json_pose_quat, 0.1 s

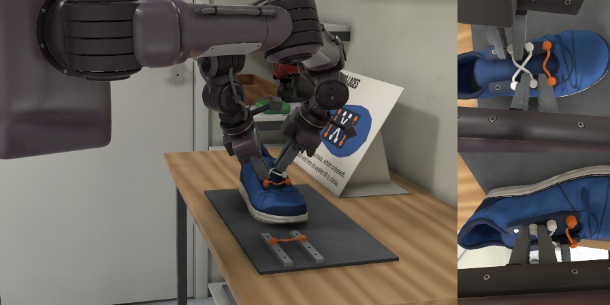R 588 44 112, -20 49 -85, -48 -80 -36, 10. L 534 39 103, 54 5 -84, -48 -80 -35, 10. Base. Camera -234 -967 474, 54 80 -25, 83 -56 1
{"right": {"position": [0.588, 0.044, 0.112], "rotation": [0.227, -0.935, 0.220, 0.158], "gripper": 0.010}, "left": {"position": [0.534, 0.039, 0.103], "rotation": [0.109, -0.914, 0.295, -0.258], "gripper": 0.010}, "base": [0.000, 0.000, 0.000]}

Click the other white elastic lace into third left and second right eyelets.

{"right": {"position": [0.588, 0.045, 0.112], "rotation": [0.225, -0.936, 0.221, 0.156], "gripper": 0.025}, "left": {"position": [0.533, 0.039, 0.103], "rotation": [0.109, -0.914, 0.295, -0.257], "gripper": 0.025}}
